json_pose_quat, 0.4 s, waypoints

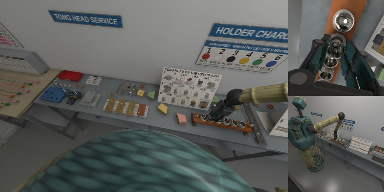R 544 -389 952, -2 -2 -100, 100 3 -2, 33. Base. Camera 121 16 1636, 57 14 -81, 23 -97 0
{"arm": {"position": [0.544, -0.389, 0.952], "rotation": [0.002, 0.697, 0.717, -0.013], "gripper": 0.033}, "base": [0.000, 0.000, 0.000]}

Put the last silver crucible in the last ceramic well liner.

{"arm": {"position": [0.544, -0.388, 0.943], "gripper": 0.030}}
